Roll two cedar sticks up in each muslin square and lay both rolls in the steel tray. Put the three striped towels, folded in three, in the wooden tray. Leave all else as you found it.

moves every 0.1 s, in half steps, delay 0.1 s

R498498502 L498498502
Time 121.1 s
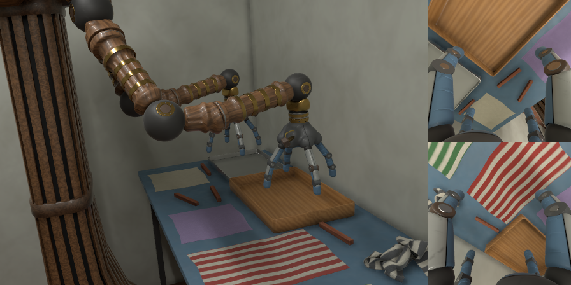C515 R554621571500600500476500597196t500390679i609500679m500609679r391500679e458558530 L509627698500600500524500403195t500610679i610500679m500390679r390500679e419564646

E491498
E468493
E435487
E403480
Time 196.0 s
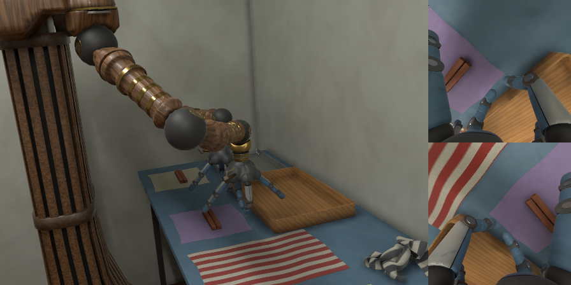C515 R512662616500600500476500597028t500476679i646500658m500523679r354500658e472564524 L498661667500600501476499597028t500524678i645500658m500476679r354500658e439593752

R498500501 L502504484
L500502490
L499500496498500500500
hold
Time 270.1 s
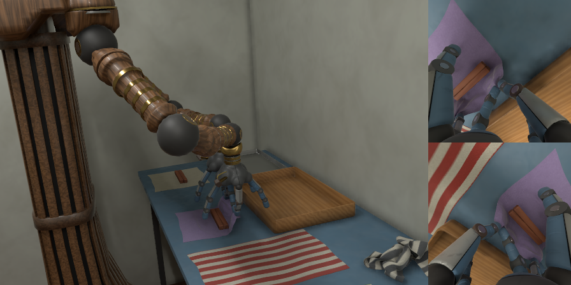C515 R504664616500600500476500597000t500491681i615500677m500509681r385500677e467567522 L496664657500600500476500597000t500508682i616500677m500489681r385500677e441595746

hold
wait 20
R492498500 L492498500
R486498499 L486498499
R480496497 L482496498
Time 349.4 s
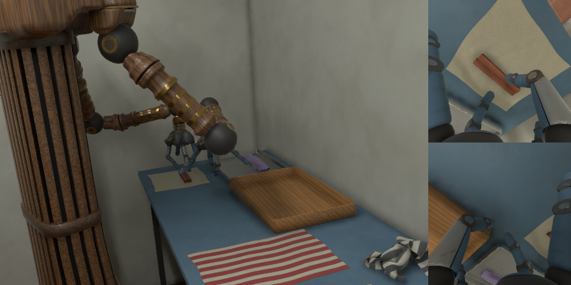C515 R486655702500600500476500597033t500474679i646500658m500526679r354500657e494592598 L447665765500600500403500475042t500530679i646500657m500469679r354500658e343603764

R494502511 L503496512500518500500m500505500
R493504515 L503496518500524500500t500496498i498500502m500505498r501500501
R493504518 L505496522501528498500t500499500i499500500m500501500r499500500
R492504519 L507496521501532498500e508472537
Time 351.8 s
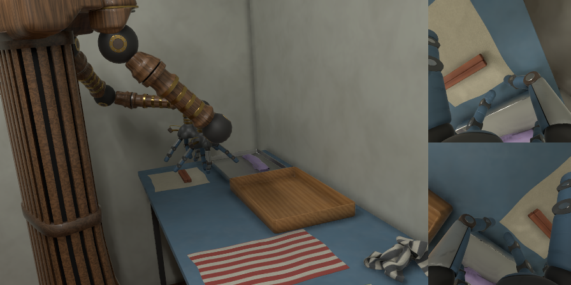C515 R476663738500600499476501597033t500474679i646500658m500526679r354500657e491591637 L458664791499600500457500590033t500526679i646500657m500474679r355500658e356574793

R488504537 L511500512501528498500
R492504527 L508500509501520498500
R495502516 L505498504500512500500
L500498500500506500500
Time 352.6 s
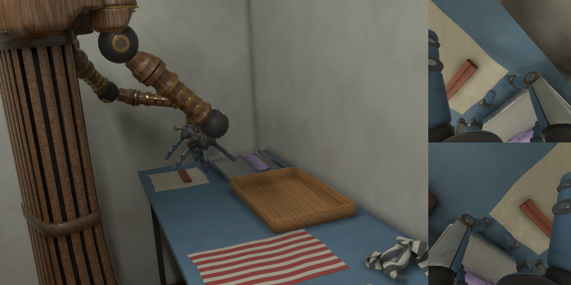C515 R474665747500600500476500597033t500474679i646500658m500526679r354500657e490590643 L461665794500600500476500597033t500526679i646500657m500474679r355500658e359572795

hold
R501498496 L500498497
hold
R501500496
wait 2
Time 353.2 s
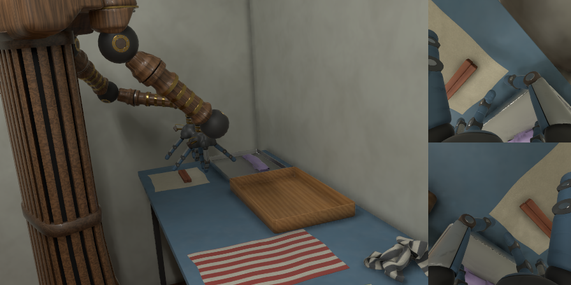C515 R474665746500600500476500597033t500474679i646500658m500526679r354500657e490590643 L461665794500600500476500597033t500526679i646500657m500474679r355500658e359572795

R500512497 L500512497
R500526497 L500526497
R500532497 L500532497e513508493
R498530499 L500530497e512506494
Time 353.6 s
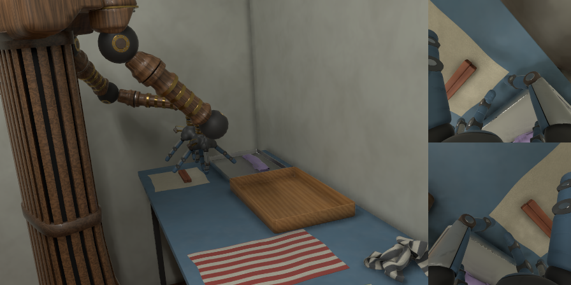C515 R474669746500600500476500597033t500474679i646500658m500526679r354500657e488591643 L461669794500600500476500597033t500526679i646500657m500474679r355500658e360573793

R498518499 L501516496
L498502496
hold
hold
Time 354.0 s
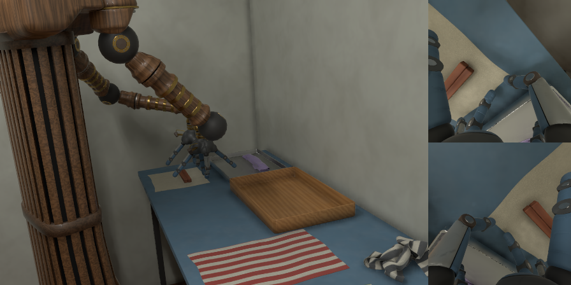C515 R474672747500600500476500597033t500474679i646500658m500526679r354500657e488592643 L461672794500600500476500597033t500526679i646500657m500474679r355500658e360574793

R501502496 L500502497
R501504496 L501504498
R501508496 L501508498
R501510496 L500510497
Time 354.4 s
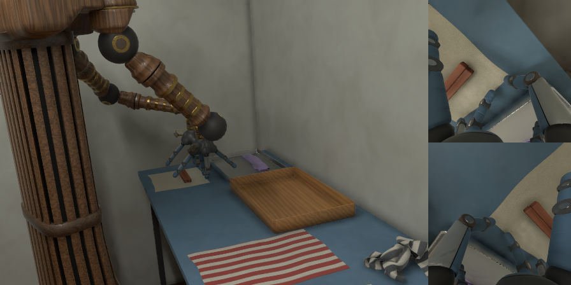C515 R474674746500600500476500597033t500474679i646500658m500526679r354500657e487592643 L461674794500600500476500597033t500526679i646500657m500474679r355500658e360575793

R498510496 L500510497
R498510496e502496504 L498510499
R499510494 L498510499
R501510496 L500510500
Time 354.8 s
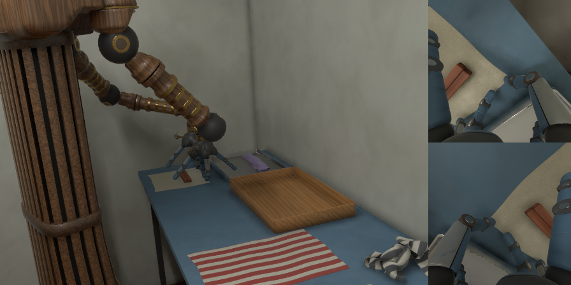C515 R474676746500600500476500597033t500474679i646500658m500526679r354500657e487592643 L461676794500600500476500597033t500526679i646500657m500474679r355500658e361576792

R501510496 L500508500
R501506496 L498504499
hold
hold
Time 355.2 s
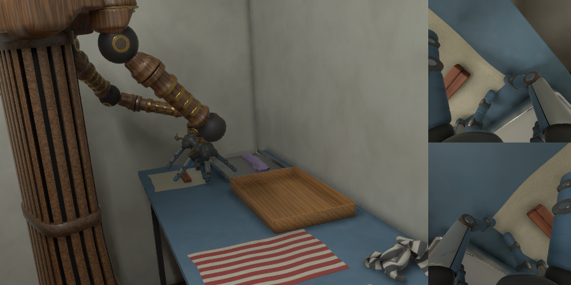C515 R474678746500600500476500597033t500474679i646500658m500526679r354500657e487592643 L461678794500600500476500597033t500526679i646500657m500474679r355500658e361576791

hold
R500504500t500504500m500496500 L501502496t500496500m500505500
R499504502 L501502493
R497502503t500504500m500496500 L501502493t500496500m500505500
R497502503t500504500m500496500 L501502493t500496500m500505500
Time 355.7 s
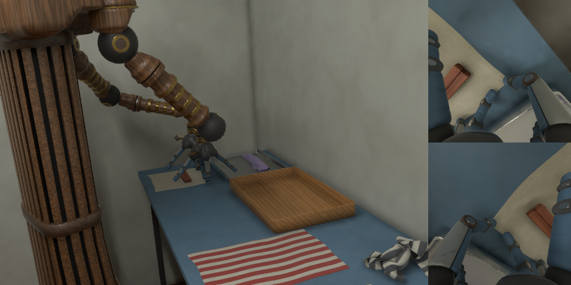C515 R474678747500600500476500597025t500479678i646500658m500523678r354500657e487592644 L461678793500600500476500597024t500522678i646500657m500478679r355500658e361576791

R499502502t500504501m500496501 L499502492t500496500m500505500
R499502502t500503501m500496501 L499502492t500496500m500505500
R497502503t500504500m500496500 L501502493t500496500m500504500
R497504503t500505500m500495500 L501502493t500496500m500504500
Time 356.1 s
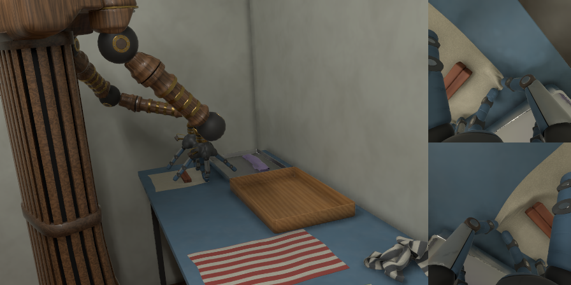C515 R474677748500600500476500597015t500483679i646500658m500518679r354500657e486592645 L461678792500600500476500597015t500517678i646500657m500483679r355500658e362577791

R497504503t500504500m500495500 L501502493t500496501m500504501
R499502502t500504501 L499502492t500496501m500504501
R499504502t500504500m500496500 L499502492t500496500m500505500
R499504502t500504500m500496500 L499504492t500495500m500505500
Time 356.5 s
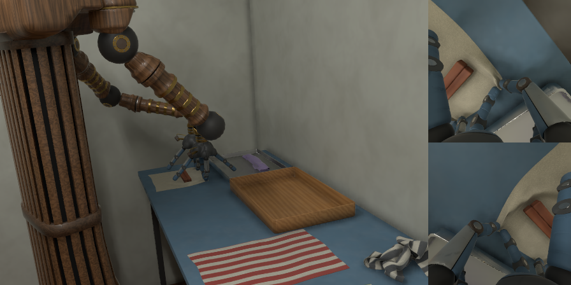C515 R473678749500600500476500597003t500490679i646500658m500513678r354500657e486591647 L462677791500600500476500597004t500511679i646500657m500488679r355500658e362577791

Rt500504500m500496500 Lt500495500m500505500
R498502499m500496500 L500502497t500498500m500504501
Rt500501499m500498499 Lt500494497i498500502m500508496r501500500
Rt500506497i499500501m500492496r503500502 Lt500489494i493500506m500514492r504500503
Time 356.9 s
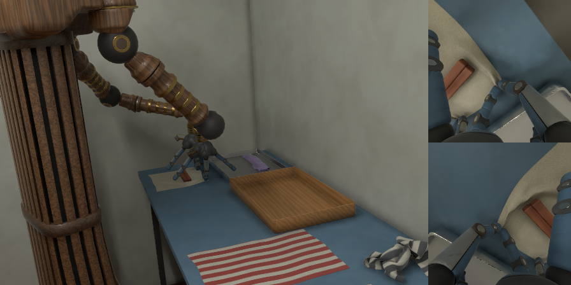C515 R473677750500600500476500597000t500492680i646500658m500510679r354500657e486591647 L462677790500600500476500597000t500510680i646500657m500491680r355500659e362577791

Rt500511494i495500504m500486492r507500506 Lt500485492i493500506m500518489r507500506
Rt500513493i491500508m500483490r508500506 Li492500506r507500505
Rr508500506 L498504496i492500506r506500504
R498502496i492500506r508500506 Li492500506r505500504
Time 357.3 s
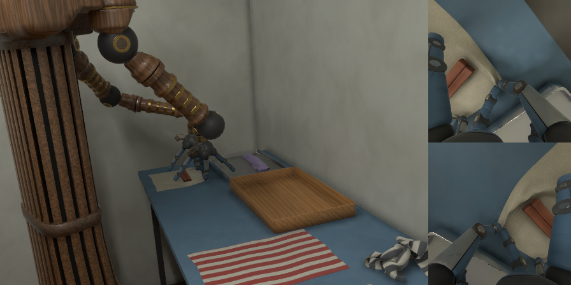C515 R473677750500600500476500597000t500493679i638500664m500510679r363500664e486591647 L462677790500600500476500597000t500509680i636500665m500491680r367500668e362577791

R498498496i492500506r508500505 L498500496i492500505r508500505
R497494497i492500506r508500505 L498496496i492500505
R495488496i493500505r508500505 L498488496i492500505
R495482496i498500501r508500505 L498480496i492500505r505500502
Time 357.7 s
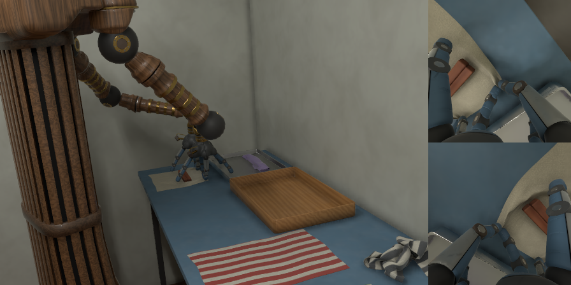C515 R473676750500600500476500597000t500495678i629500671m500507678r372500671e486591647 L462676790500600500476500597000t500509680i626500672m500491680r374500673e361577791

R494480495m500486492r509500505 L495478496i492500504r505500502
R494480495i501500499r509500504 L494480498i495500502r505500502
R494482495r507500503 L493482497i497500501r506500503
R493484497r504500502 L494482495i496500501
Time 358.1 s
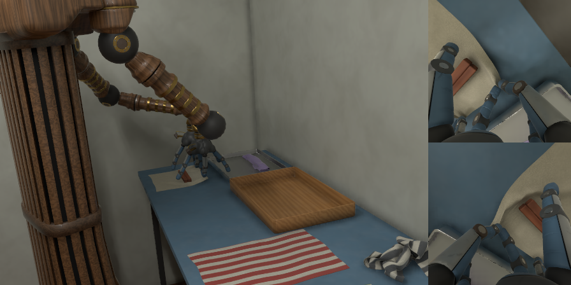C515 R472673749500600500476500597000t500495679i624500674m500508679r382500676e487591646 L461673790500600500476500597000t500509680i619500676m500491680r380500675e359575792

R491484495 L493482497r504500502
R491484495 L491482495i498500501
R489484494 L488484496
R487484494t500504497i502500499m500494496r506500503 L487486494
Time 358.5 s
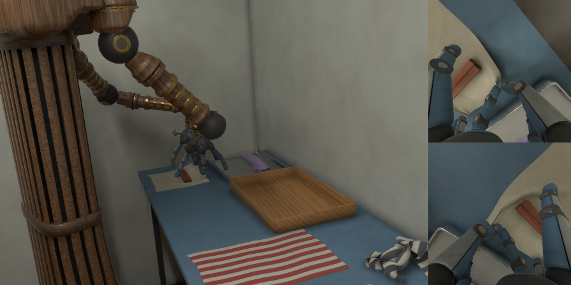C515 R470669749500600500476500597000t500494679i624500674m500508679r384500677e487591646 L459669790500600500476500597000t500509680i616500677m500491680r384500677e357575793

R487486494t500501498i506500496m500497497r498500499 L488486493
R487488494i510500494r491500496e503494505 L487488494e493492505
R485488493i510500493m500497498r486500493 L485488493e491492505
R485490493i509500494r488500494 L485488493e490496502
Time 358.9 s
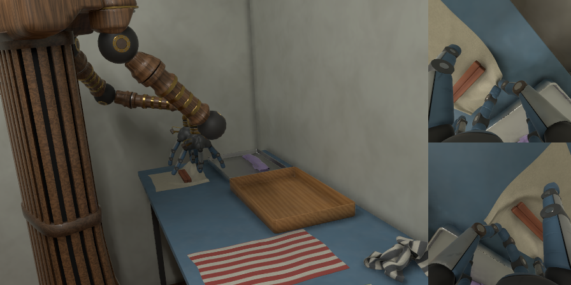C515 R467666748500600500476500597000t500493678i629500671m500509678r380500675e487591645 L456666789500600500476500597000t500509680i615500677m500491680r384500677e353573794

R487492494t500502499i504500497r492500495 L487490494e493498502
R491494495 L490494497
R495496496i501500499r497500498
Ri500500499
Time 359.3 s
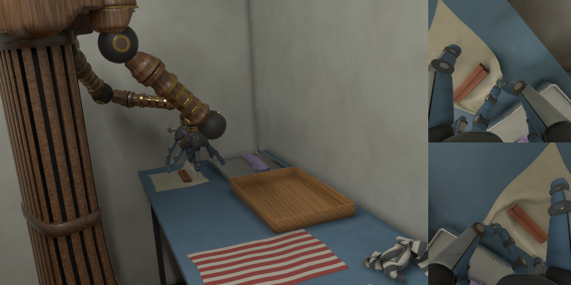C515 R464665747500600500476500597000t500493678i635500667m500509678r370500670e487591645 L453665788500600500476500597000t500509680i615500677m500491680r384500677e351573795

Ri499500500
Ri497500502
Lt500484490i501500499m500522486r499500499
R503500497t500497500i501500499m500502500r496500497 L501498498t500478486i502500499m500530479r498500499
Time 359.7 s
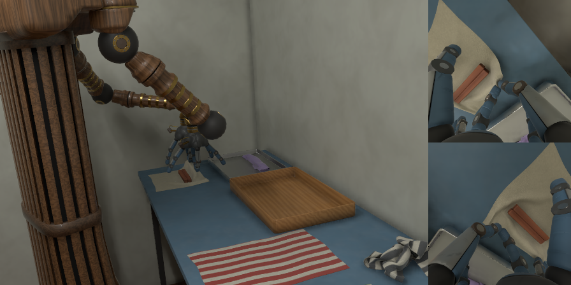C515 R464665747500600500476500597000t500493678i633500668m500509678r369500669e487591645 L454665788500600500476500597000t500509680i616500677m500491680r384500677e351573795

R505504497t500486502i509500494m500512501r490500493 L504502498t500477485i501500500m500532477r499500499
R508506496t500483501i513500490m500518501r487500490 L507504498t500476485
R510506498t500485500i510500492r490500492 L510506500i499500501r501500500
R512506497 L509508502
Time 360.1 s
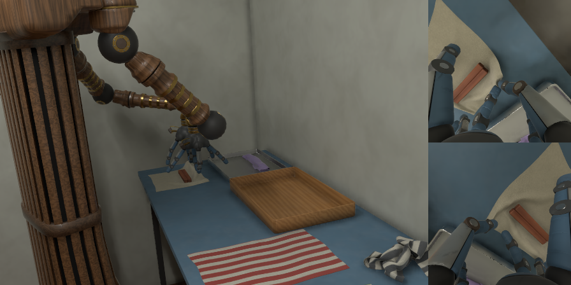C515 R466666747500600500476500597028t500476679i643500660m500524679r357500660e487591645 L455666789500600500476500597000t500509680i617500677m500491680r384500676e353573794

R512508497i503500497m500503500 L509506502i499500500r501500501
R511508496r499500499 L510506500
R511506496t500501500 L510506500
R511506496t500501500i503500497 L508506499
